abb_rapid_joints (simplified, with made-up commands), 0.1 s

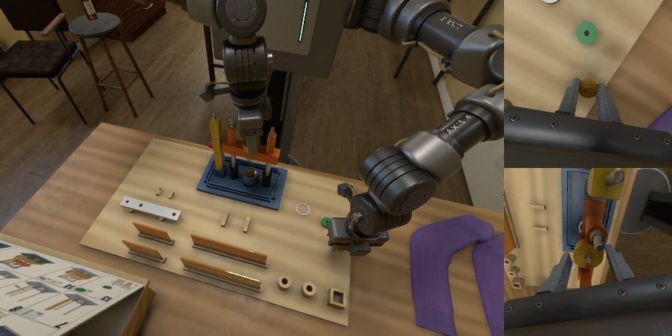R joints 112 0 -100 107 -70 18 89, 418 24 991, -3 7 -100, -94 -34 1, 53. L joints 100 31 -123 89 -63 12 -18, 551 289 842, -7 -2 -100, -26 97 0, 27. Torso joints 704. Base. Camera 829 128 1442, -59 -14 -80, -26 96 2
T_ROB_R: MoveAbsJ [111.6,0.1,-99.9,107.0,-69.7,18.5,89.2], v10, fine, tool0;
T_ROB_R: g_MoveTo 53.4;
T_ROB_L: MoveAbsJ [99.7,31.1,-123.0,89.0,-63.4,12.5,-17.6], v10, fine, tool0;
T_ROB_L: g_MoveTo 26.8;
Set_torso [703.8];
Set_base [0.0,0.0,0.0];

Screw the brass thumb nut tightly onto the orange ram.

T_ROB_R: MoveAbsJ [111.6,0.1,-99.9,106.9,-69.7,18.5,89.1], v10, fine, tool0;
T_ROB_L: MoveAbsJ [101.6,31.4,-122.3,90.1,-65.1,13.8,-17.3], v150, fine, tool0;
T_ROB_L: g_MoveTo 22.2;
